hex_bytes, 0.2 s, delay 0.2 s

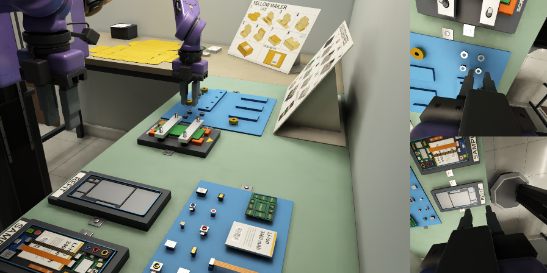R -245 254 541, 0 100 0, -95 0 32, 33. L -33 367 946, 0 100 0, -95 0 32, 24. Base. Camera 411, 2 46 89, 100 -4 0

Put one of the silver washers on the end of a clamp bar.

800800800800800800A5D7FE7F9860800800800BEF800800800
